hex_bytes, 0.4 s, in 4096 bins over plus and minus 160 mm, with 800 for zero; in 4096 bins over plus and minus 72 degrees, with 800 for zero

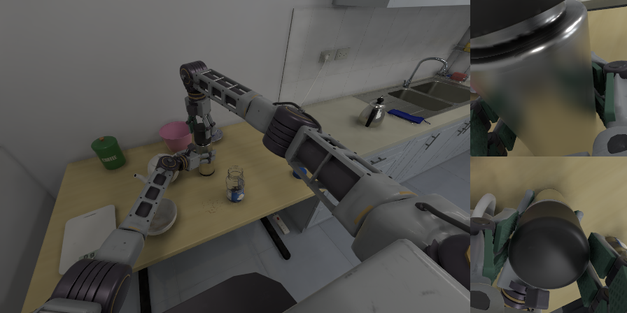R -141 442 673, -1 100 1, 89 1 -46, 71. L -136 569 683, 52 31 80, 84 0 -54, 73. Camera 1528, 0 66 75, 100 0 0

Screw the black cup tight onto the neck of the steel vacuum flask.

80080281A805801A4183D8038047FD8008008007C4
